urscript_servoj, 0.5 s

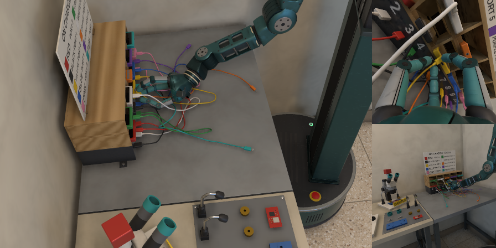R joints -15 8 59 84 -38 -32, 571 211 80, 94 33 -7, 32 -81 50, 21, tips 0 -15 152, 24 14 152, -12 7 152. Torso joints 726. Base. Camera 245 1081 1058, 13 -61 -78, -99 -14 -6
servoj([-0.2585, 0.1328, 1.0304, 1.4625, -0.6618, -0.5509])
rq_move(219)
set_thumb([0.000, -0.015, 0.152])
set_index([0.024, 0.014, 0.152])
set_middle([-0.012, 0.007, 0.152])
set_torso([0.726])
set_base([0.000, 0.000, 0.0000])

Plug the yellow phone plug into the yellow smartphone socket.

servoj([-0.2585, 0.1327, 1.0310, 1.4596, -0.6619, -0.5480])
rq_move(234)
set_thumb([0.000, -0.010, 0.153])
set_index([0.021, 0.012, 0.152])
set_middle([-0.008, 0.005, 0.152])
set_base([0.000, 0.000, -0.0001])
